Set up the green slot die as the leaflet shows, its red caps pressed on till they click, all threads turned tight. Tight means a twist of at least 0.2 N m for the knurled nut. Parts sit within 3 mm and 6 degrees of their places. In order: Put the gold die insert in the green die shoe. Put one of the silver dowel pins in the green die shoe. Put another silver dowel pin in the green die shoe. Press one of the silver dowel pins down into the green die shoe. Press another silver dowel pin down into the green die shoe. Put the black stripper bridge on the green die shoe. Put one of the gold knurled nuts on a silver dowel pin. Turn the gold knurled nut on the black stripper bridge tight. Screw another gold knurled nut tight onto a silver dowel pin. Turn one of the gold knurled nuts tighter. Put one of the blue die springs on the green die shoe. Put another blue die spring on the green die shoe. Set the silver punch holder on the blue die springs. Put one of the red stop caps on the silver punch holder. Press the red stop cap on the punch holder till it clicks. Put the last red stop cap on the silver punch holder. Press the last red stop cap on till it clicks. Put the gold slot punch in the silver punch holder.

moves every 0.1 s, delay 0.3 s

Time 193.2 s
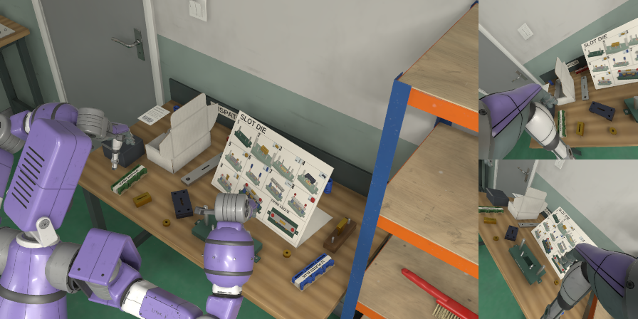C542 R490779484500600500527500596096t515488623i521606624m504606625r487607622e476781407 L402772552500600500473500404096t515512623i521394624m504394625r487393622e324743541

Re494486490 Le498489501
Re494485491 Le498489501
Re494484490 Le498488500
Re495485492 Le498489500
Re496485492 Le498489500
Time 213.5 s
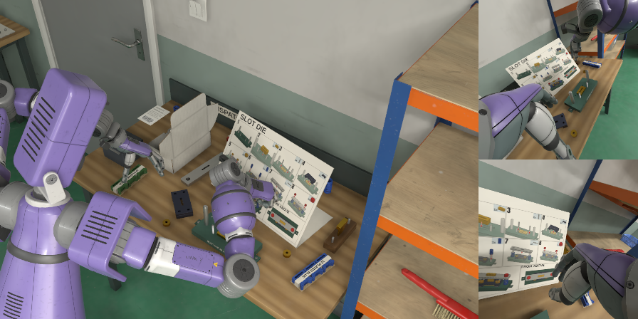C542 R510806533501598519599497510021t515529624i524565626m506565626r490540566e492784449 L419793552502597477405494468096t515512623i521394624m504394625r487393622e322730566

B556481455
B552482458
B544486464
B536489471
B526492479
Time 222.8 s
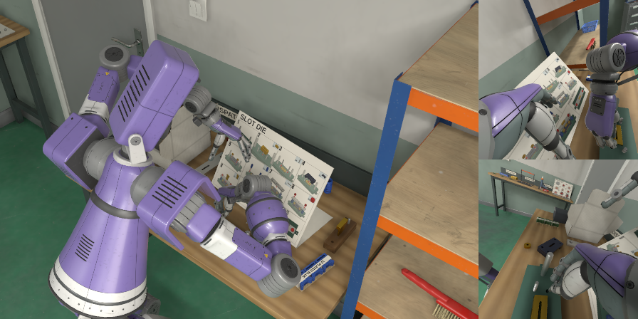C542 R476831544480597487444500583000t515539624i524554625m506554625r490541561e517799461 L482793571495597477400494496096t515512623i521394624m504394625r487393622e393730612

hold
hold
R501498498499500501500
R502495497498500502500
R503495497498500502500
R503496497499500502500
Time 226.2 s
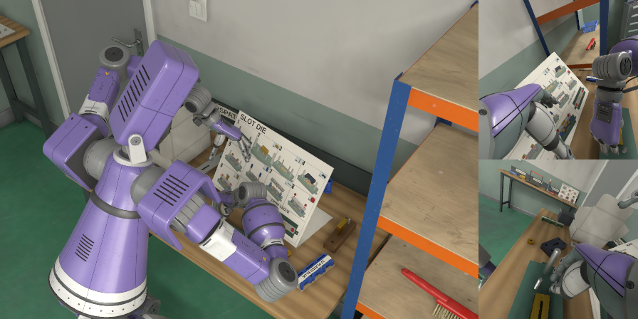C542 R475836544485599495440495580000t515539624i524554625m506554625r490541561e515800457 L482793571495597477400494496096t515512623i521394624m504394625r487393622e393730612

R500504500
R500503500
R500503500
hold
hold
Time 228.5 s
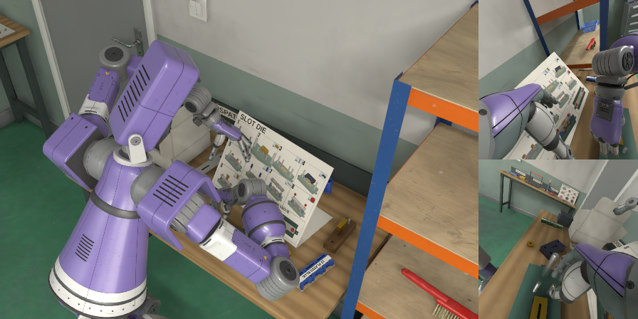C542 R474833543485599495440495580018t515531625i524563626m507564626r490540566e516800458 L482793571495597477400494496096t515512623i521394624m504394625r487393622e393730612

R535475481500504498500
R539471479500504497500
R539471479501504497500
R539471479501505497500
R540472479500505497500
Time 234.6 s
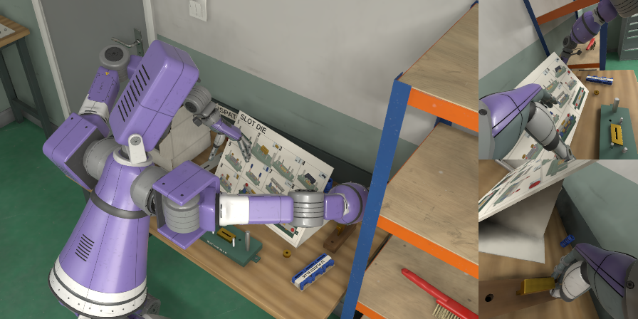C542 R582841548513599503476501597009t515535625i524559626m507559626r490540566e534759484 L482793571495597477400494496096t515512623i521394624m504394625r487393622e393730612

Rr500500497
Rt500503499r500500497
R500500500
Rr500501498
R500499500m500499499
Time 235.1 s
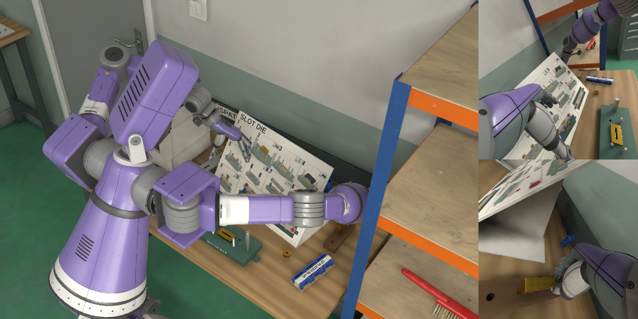C542 R582841547513599502476501597002t516539624i523554625m506556625r490540563e534759483 L482793571495597477400494496096t515512623i521394624m504394625r487393622e393730612

R500492500m500498499
R500484500r500500499
R500480500
R499479500
R500478500m500499500
R500480500
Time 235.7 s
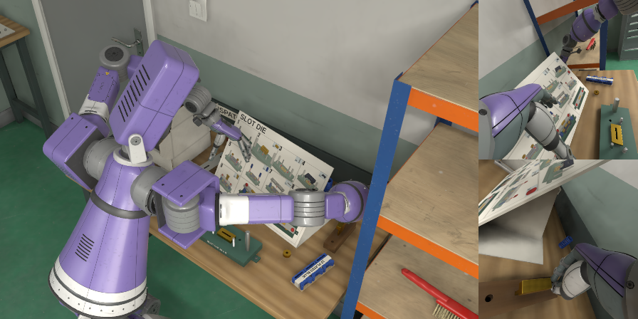C542 R582837547513599503476501597001t516539624i523554625m506556625r490541561e534756482 L482793571495597477400494496096t515512623i521394624m504394625r487393622e393730612

R500487500
hold
hold
hold
R500489500t499502500
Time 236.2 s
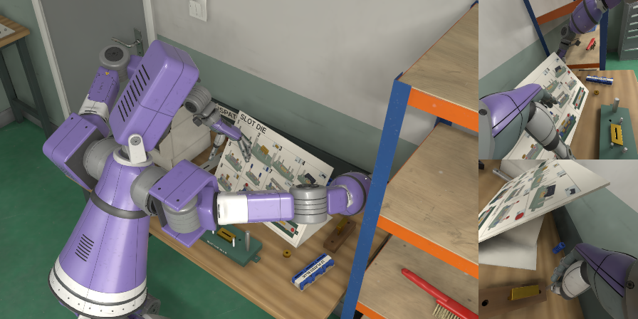C542 R582827547513599503476500597001t516539624i523554625m506556625r490541560e534750479 L482793571495597477400494496096t515512623i521394624m504394625r487393622e393730612

R500477500
R499464500m500498499
R498456499500501500500i500499500e498480486
R497451498m500497499
R496449497500501500500t499503499
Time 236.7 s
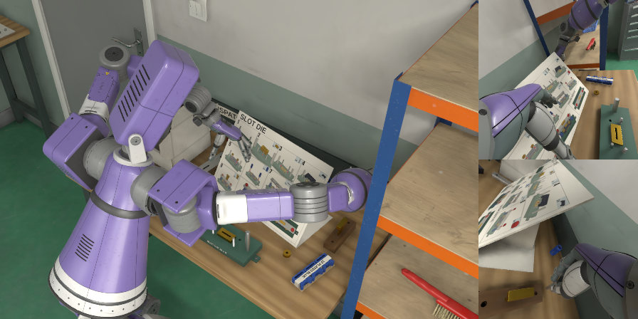C542 R582820547513599503476501597001t516539624i523554625m506556625r490541560e534747478 L482793571495597477400494496096t515512623i521394624m504394625r487393622e393730612

R493449496
R490450494500501500500t499502499r500500501
R485453491500502500500m500498500
R479457487t499501500r500500502
R469472481499502501500m500499499
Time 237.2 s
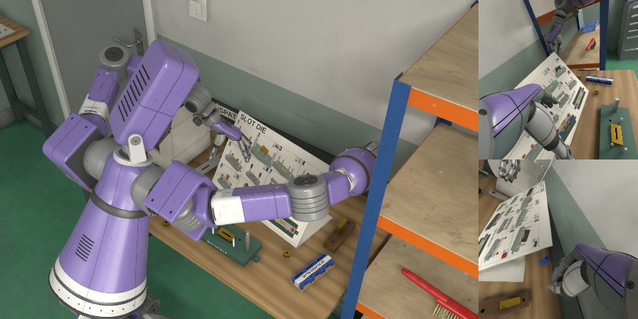C542 R579793546513599503478500598000t516540624i523554625m506556625r490541560e532735470 L482793571495597477400494496096t515512623i521394624m504394625r487393622e393730612

R460488478
R454503483500502501500r500499501
R453514491t500501499r500499501
R455521500500502500500i500501500r500500502
R458526507499502500500m500499500r500500501
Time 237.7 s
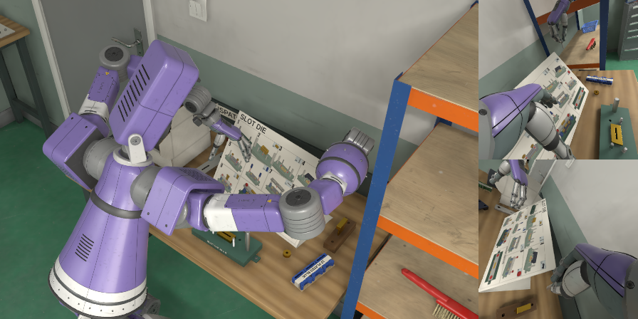C542 R563778537514599502482501598001t515539625i523553625m506556625r490541562e527729452 L482793571495597477400494496096t515512623i521394624m504394625r487393622e393730612

R461530513500502501500t500503499i500499500m500498500
R463533517500503501500t500504499r500500499
R466533517m500497499r500500498
R470532514500502501500t500504499r500500497
R480528509t500502500r500501498
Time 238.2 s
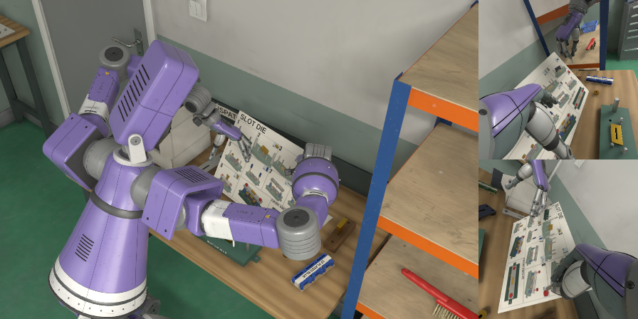C542 R540792539514599501486501599001t516539624i523554625m506556625r490541564e525735443 L482793571495597477400494496096t515512623i521394624m504394625r487393622e393730612

R490522505501501500500m500498499
R496512502501501500500t499501500r500500501
R499504500i500501500m500499499
hold
Rt500501499r500500501
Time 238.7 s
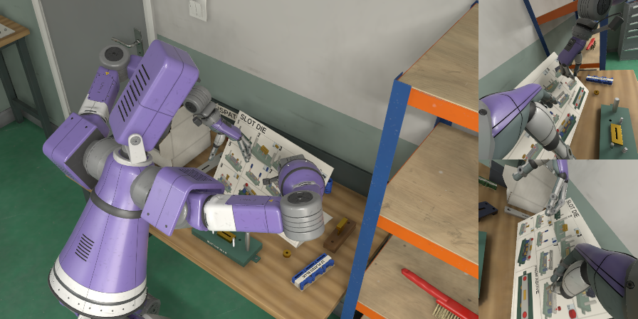C542 R528806545513599501489501599000t516539624i523553625m506555625r490541561e527730451 L482793571495597477400494496096t515512623i521394624m504394625r487393622e393730612

Rr500500501
Rr500500502
Rt500502500i500499500 B496500500
Rt500504499m500498499r500500499 B486500500
Ri500498499 B473500501
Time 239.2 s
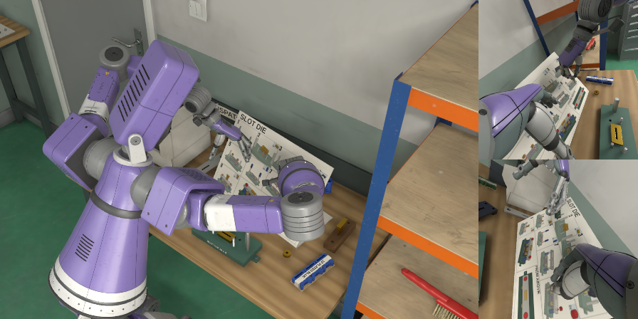C542 R528807545513599501489500599001t516539624i523554625m506556625r490541563e527731452 L482793571495597477400494496096t515512623i521394624m504394625r487393622e393730612

Rr500500498 B459499501
Rt499502500i500499500 B448499501
B442499501
Rt499503499m500497499 B441499502
Rt500502499m500498499 B443499502
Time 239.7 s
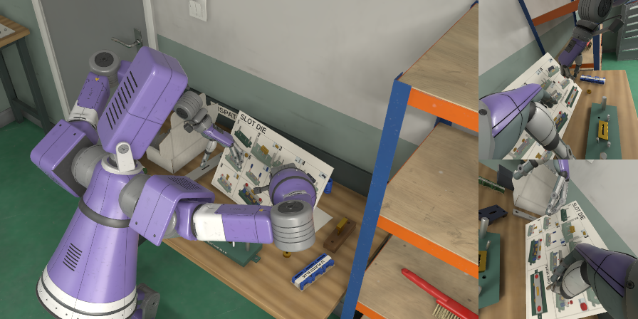C542 R520807535513599501489501599000t516540624i523553625m506556625r490541562e521731444 L474794561495597477400494496096t515512623i521394624m504394625r487393622e386730603

Ri500501500 B448500501
Rt499501500 B458500501
Rm500499500r500500501 B469500501
Rt499501500 B483500500
hold
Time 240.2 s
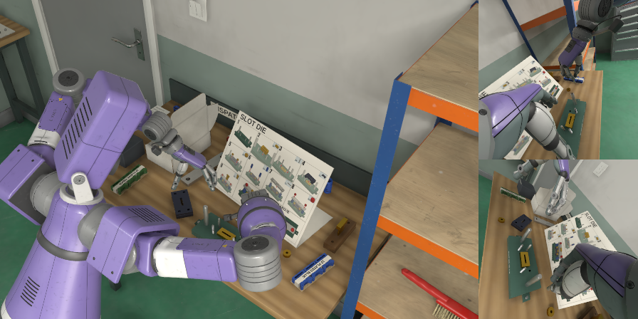C542 R500806510513599501489500599000t516540624i524553625m506556625r490541562e501731419 L454793536496597477400495495096t515512623i521394624m504394625r487393622e366730578

Rr500500501
hold
Rr500500501
hold
Rt500501500
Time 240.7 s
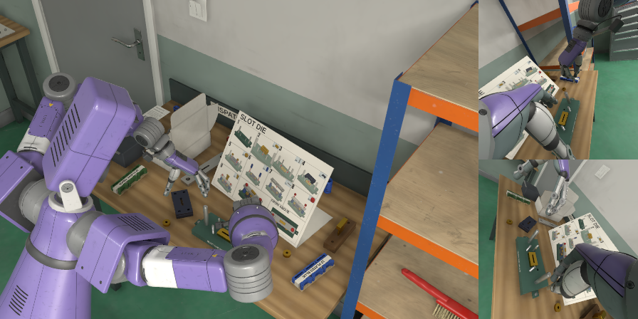C542 R497807506513599501489500599001t516539625i524554625m506556625r490541563e496731412 L451794532496597477400494495096t515512623i521394624m504394625r487393622e361730571

Rr500500501
hold
Rt500501499
hold
R499500499502501501500
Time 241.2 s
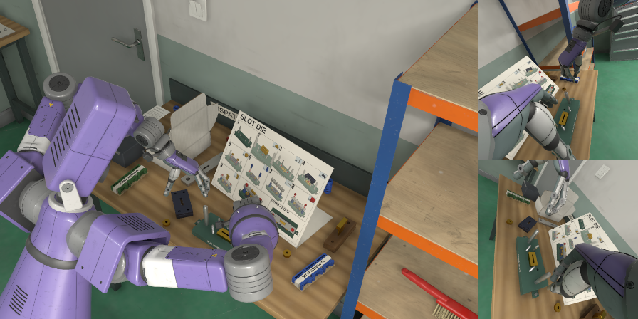C542 R497807506513599501489500599001t516539625i524554625m506556625r490541564e496731413 L450793532496597477400494495096t515512623i521394624m504394625r487393622e361730572

R497501498505502502500
R495501495509503503500
R493502493513504504500
R492503494516505505500
R493503496517505506500
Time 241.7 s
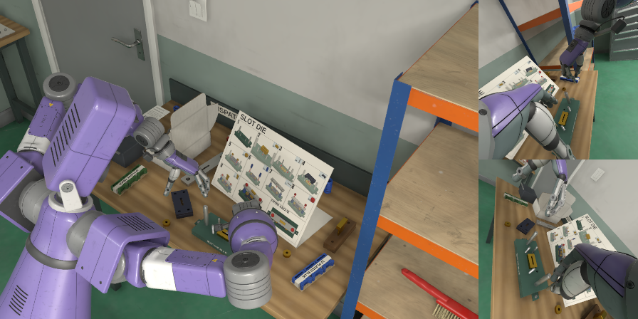C542 R496807506511599506491495599001t516539624i524554625m506556625r490541564e496733410 L450793532496597477400494495096t515512623i521394624m504394625r487393622e361730572

R493503497517505506500
R494503498517505506500
R493505502513504504500
R493505507503502500500e505494506
R499504508495503497500e518462519
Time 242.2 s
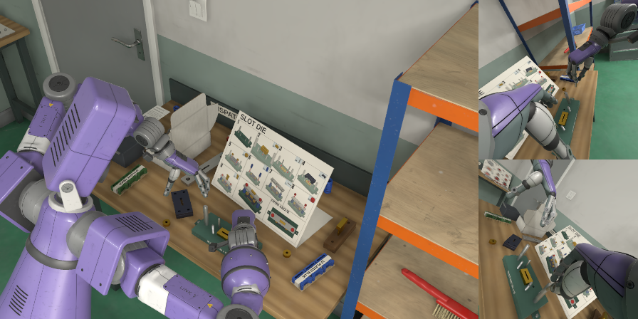C542 R491808504503593535502465593001t516539624i524554625m506556625r490541564e489757393 L450793532496597477400494495096t515512623i521394624m504394625r487393622e361730572

R499504510493502496500e523446530 Le500500501
R496506519492500496500e525449545 Le501500500
R495508529491499496500
R499508533491500496500
R501510536489500495500
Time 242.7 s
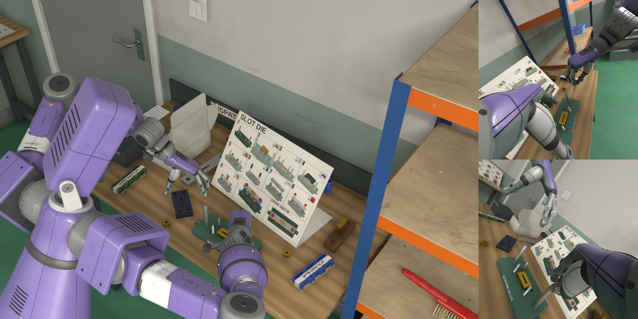C542 R489810508507593535505465593001t516539624i524554625m506556625r490541564e492751396 L450793531496597477400494495096t515512623i521394624m504394625r487393622e361730572

R503514539486500493500
R503517532485496495500
R502517519486491499500
R503522508490491502500
R504531503494494502500
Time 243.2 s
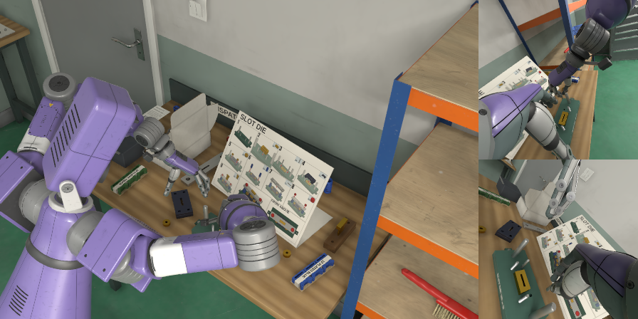C542 R490817526516598514501486599001t516539624i524554625m506556625r490541564e500733432 L450793531495597477400494495096t515512623i521394624m504394625r487393622e361730571

R503535501497496501500
R501530500
R500519499500500500500
hold
R500501500
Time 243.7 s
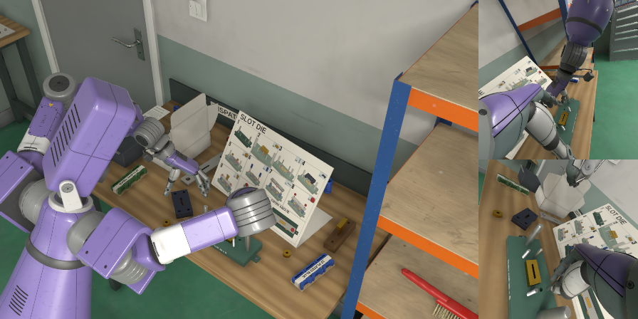C542 R491832530513599501489500599001t516539624i524554625m506556625r490541564e498730454 L450793532496597477400494495096t515512623i521394624m504394625r487393622e361730571

hold
hold
R500499500501500502500
R500499500502500504500
R500499500503500505500
R500499500503500506500
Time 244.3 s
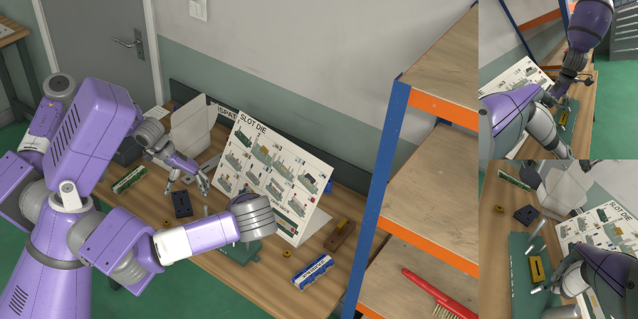C542 R491836530513599501489500599001t516539624i524554625m506556625r490541564e499735453 L450793532496597477400494495096t515512623i521394624m504394625r487393622e361730572

R500499500502500504500
R500499500501500502500
hold
hold
hold
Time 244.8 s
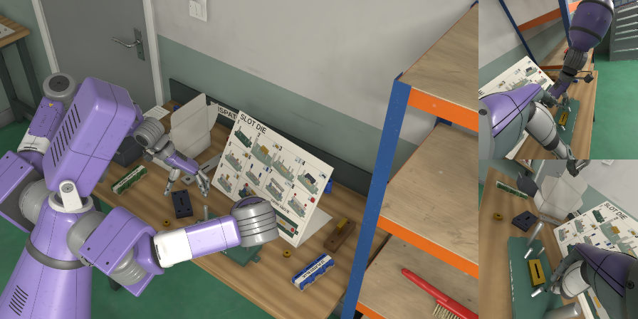C542 R491835530505600506489495599001t516539624i524554625m506556625r490541564e500737451 L450793531496597477400494495096t515512623i521394624m504394625r487393622e361730572

R501501499
R501502499
R501502499
R500502500
R500503500
R500504500
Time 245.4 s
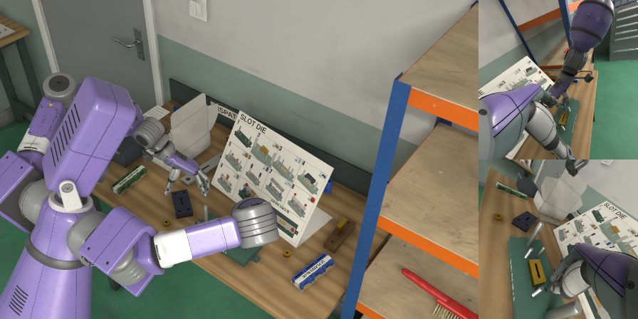C542 R491836529504600506489494599001t516539624i524554625m506556625r490541564e500737450 L450793532496597477400494495096t515512623i521394624m504394625r487393622e361730572

R500504500
R500503500
hold
R500501500
hold
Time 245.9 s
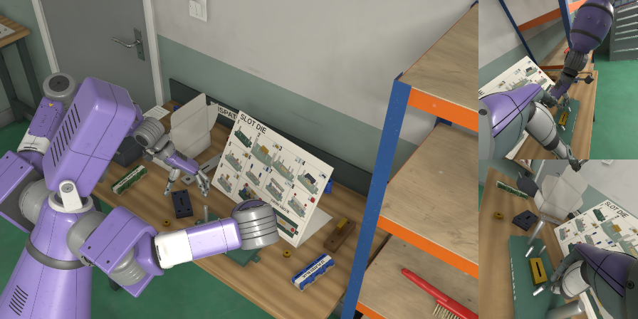C542 R491837529504600506489494599001t516539624i524554625m506556625r490541564e501739450 L450793532496597477400494495096t515512623i521394624m504394625r487393622e361730572

hold
R500501500
Rt500501500
Rt500499500i500501500m500501500
Rt500498500i500502500m500502500
R500500500t500497500i500503500m500503500
R500497500t500497500i500503500m500503500
R500489500t500494500i500507500m500506500
R500480500r500500501
R500476500i500505500
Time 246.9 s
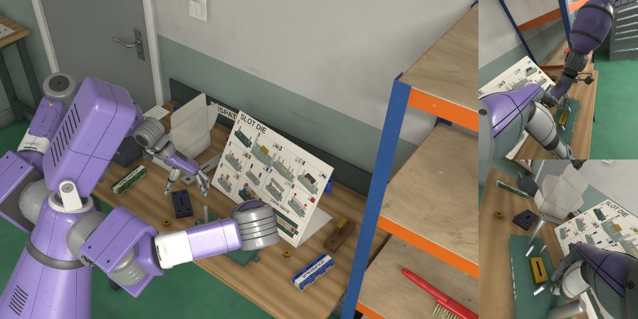C542 R491838529504600506489495599006t516536624i524556625m506558625r490541564e501739450 L450793532496597477400494495096t515512623i521394624m504394625r487393622e361730572

R500479500t499498500
R500487500r500499501
hold
R500500500
hold
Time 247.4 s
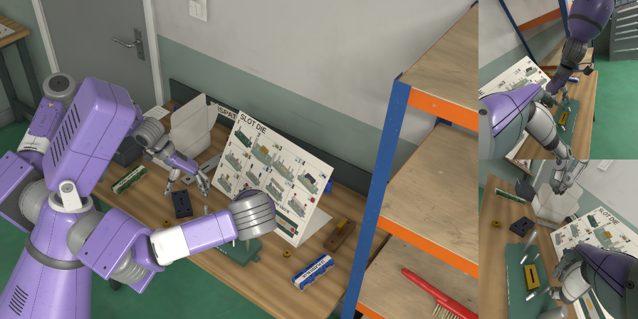C542 R491827530504600506489494599017t515531624i524563625m506563625r490541565e499729450 L450793532496597477400494495096t515512623i521394624m504394625r487393622e361730572

Ri500501500
Rt515505500i501511502m500505502r500500501
Rt538522492i503540498m501528505r500499515
Rt549540477i503560487m500558499r497525547
Rt536553462i502561474m499571484r493576548
Rt505555456i500538478m498559474r493598519
Rt490536470m498532479r495581484
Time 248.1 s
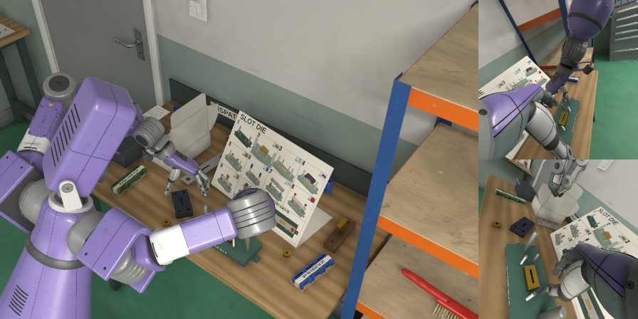C542 R491827529504600506489494599024t531536624i525578627m506572628r490539570e498728450 L450793532496597477400494495096t515512623i521394624m504394625r487393622e361730572

Rt491515488i500507494m499508493r499529485
Rt497499501i496493507m499492506r500507494
Rt498485510i491463523m499453520r501481511
Rt488472513i491430527m500411500r504431511
Rt476460508i495422514m502410463r507406478
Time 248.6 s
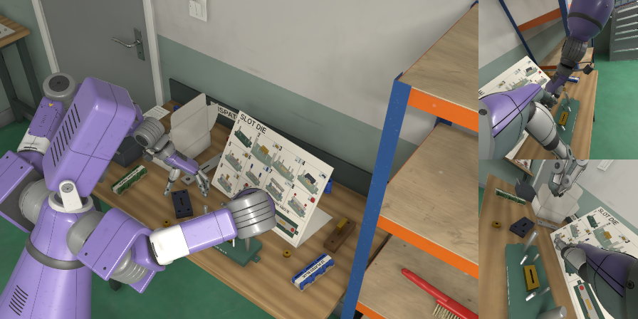C542 R491827529504600506489494599028t559602575i527639602m505649607r482639603e498728450 L450793532496597477400494495096t515512623i521394624m504394625r487393622e361730572

Rt468458496i499448502m502444453r506426454
Rt475470492i500477497r504470453
Rt486485496i500493498
Rt495495498m500499494r500500492
Rt499498499i500496499m500500495
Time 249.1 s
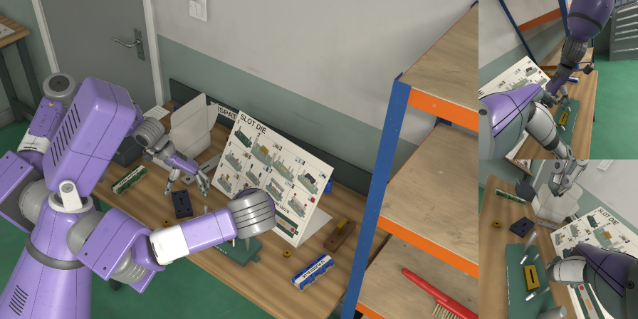C542 R491827529504600506489494599000t536562587i517558627m506546587r489544590e498728450 L450793532496597477400494495096t515512623i521394624m504394625r487393622e361730572

Rt498498499i500498499 L500500499499499500500
Rt499499499i500498500 L500499496495497501500
Rt498499499 L500498491490495501500
L501496488485492502500e498502501
L502494484480488503500e498502501
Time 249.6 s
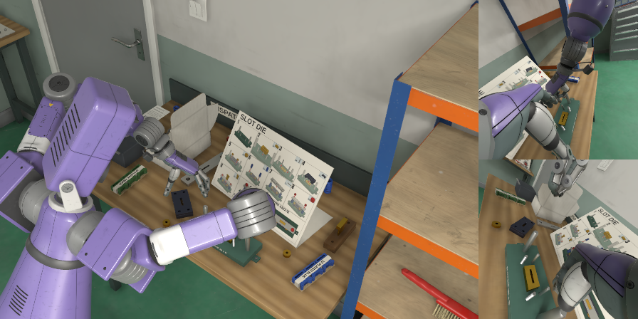C542 R491827529504600506489494599000t523545581i517549625m506543575r490540566e498728450 L450793531496597477400494495096t515512623i521394624m504394625r487393622e361730572

L503490481476485504500e497505502
L504487479470482506500e496509503
L507482480466480507500e497509504
L509479483462477509500e496509503
L512474487458475511500e495510503
